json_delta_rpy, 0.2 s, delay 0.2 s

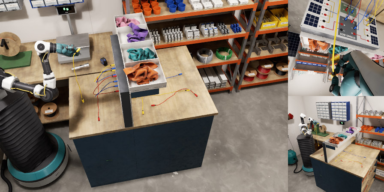R 374 -591 642, 54 -80 28, 49 3 -87, 1, tips 18 35 106, 20 57 108, 6 45 63, -10 43 55, -22 42 50. Base. Camera -464 -1761 1691, 53 42 -73, 60 -80 -3

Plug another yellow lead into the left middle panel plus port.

{"arm": {"grip": 0.00}}
